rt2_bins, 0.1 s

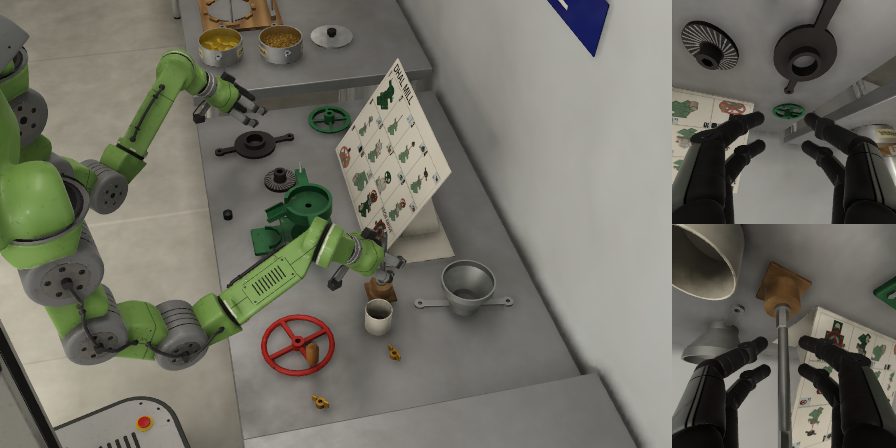R 688 -149 102, 68 18 -71, -25 97 0, 34, tips 18 -25 147, 18 24 147, -18 24 147, -18 -24 147. L 624 396 148, 70 6 -71, -9 100 0, 44, tips 18 30 147, 18 -30 146, -18 -30 146, -18 30 146. Base. Camera 86 -1045 1290, 33 62 -71, 89 -47 1

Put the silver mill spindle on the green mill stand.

0 128 128 128 128 128 128 186 128 128 128 128 128 128 128 128 128 128 128 128 128 128 128 128 128 128 166 128 128 128 128 128 128 128 128 128 128 128 128 128 128 128
